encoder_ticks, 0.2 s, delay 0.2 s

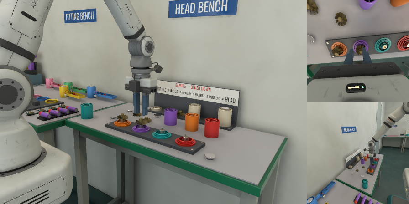R joints 5 21 122 0 38 -5, 489 -36 76, 0 0 -100, 0 -100 0, 26. Torso joints 418. Camera -137 -569 315, 77 59 -24, 61 -79 2
2101,2283,3434,2045,2478,1996,26,418

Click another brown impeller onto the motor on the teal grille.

2002,2373,3288,2047,2535,2092,29,418
